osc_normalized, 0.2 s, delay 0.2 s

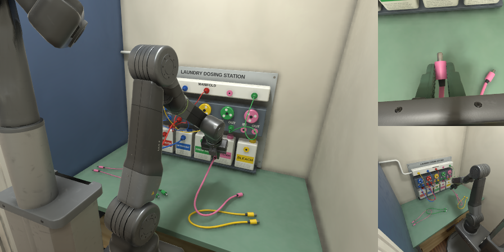R 543 -131 189, 55 2 -83, 3 -100 0, 16. Base. Camera -345 -300 663, 89 31 -35, 34 -94 4

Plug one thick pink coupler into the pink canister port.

[0.321, -0.001, -0.039, -0.006, -0.001, -0.002, 1.00, 0.000, 0.000, 0.000]
